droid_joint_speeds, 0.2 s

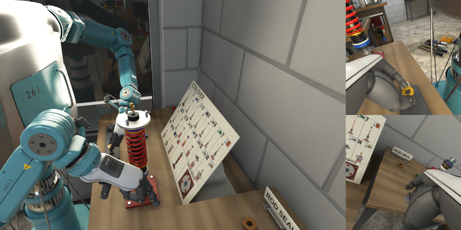R joints 16 17 -5 133 17 -102 23, 439 -220 920, 0 14 -99, 100 -4 0, 72, tips 15 -12 123, 16 105 124, 6 44 74. L joints 61 60 -110 113 106 -24 -36, 235 155 751, -44 -19 -88, -39 92 0, 10, tips 15 -28 125, 15 -62 126, 7 -44 65. Torso joints 304. Base. Camera 573 -535 1329, -10 85 -51, 99 12 0

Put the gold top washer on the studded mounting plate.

[0.00, 0.00, 0.00, 0.00, 0.00, 0.00, 0.00, 0.25, 0.000, 0.000, 0.000, 0.000, 0.000, 0.000, 0.000, 0.000, 0.000, 0.49, 0.19, 0.02, 0.54, -0.37, -0.28, 0.75, 1.00, 0.000, 0.000, 0.000, 0.000, 0.000, 0.000, 0.000, 0.000, 0.000, 0.000, 0.000, 0.000, 0.00]
